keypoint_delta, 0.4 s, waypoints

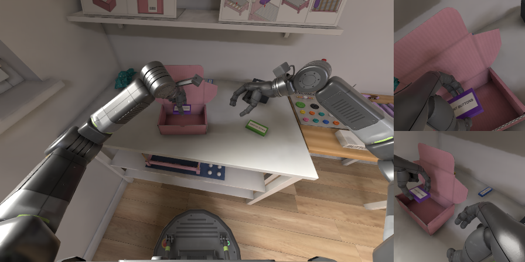R 158 348 378, -47 86 -18, -36 1 93, 47, tips 15 16 124, 24 78 126, 7 78 126, -10 41 66, -21 39 59. L -62 388 425, 14 99 0, 1 0 -100, 46, tips 15 -16 124, 24 -76 125, 7 -77 125, -10 -42 56, -22 -42 51. Base. Head 0 46. Camera 514, 0 79 61, 100 0 0

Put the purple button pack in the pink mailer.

R500500500502500496499500504t500500500m500500500r500500499l500500500 L499574505500500514500500484t501492499i500504499m500503499r500500500l501501501
